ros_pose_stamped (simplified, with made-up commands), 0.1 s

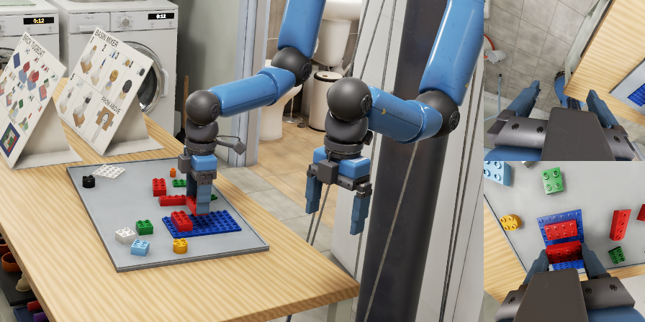R 465 -172 72, 0 0 -100, -39 -92 0, 63. L 496 230 206, 0 0 -100, 0 -100 0, 94. Base. Camera 1514 973 808, -67 -65 -38, -71 70 7
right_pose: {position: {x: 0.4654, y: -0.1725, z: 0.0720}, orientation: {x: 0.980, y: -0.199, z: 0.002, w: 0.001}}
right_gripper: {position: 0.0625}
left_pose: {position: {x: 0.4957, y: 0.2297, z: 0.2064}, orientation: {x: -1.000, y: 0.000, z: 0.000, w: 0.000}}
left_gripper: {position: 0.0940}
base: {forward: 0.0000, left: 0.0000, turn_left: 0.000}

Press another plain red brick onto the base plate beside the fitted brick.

right_pose: {position: {x: 0.4654, y: -0.1721, z: 0.0674}, orientation: {x: 0.980, y: -0.200, z: 0.002, w: -0.001}}
right_gripper: {position: 0.0515}
left_pose: {position: {x: 0.4956, y: 0.2294, z: 0.2066}, orientation: {x: -1.000, y: 0.000, z: 0.000, w: 0.000}}
base: {forward: 0.0001, left: 0.0000, turn_left: 0.000}
